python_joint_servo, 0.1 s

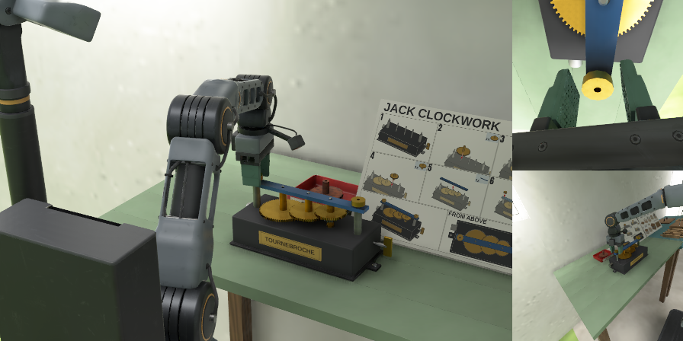R joints -15 27 79 0 74 95, 551 129 145, 1 0 -100, -99 -17 -1, 44. Torso joints 378. Base. Camera -885 -710 893, 79 46 -41, 49 -87 -3
arm.servo_j([-0.256, 0.465, 1.372, -0.001, 1.299, 1.659])
arm.gripper.move(0.044)
torso.move(0.378)
base.move(0.000, 0.000, 0.000)

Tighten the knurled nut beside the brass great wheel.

arm.servo_j([-0.257, 0.464, 1.370, -0.001, 1.302, 1.657])
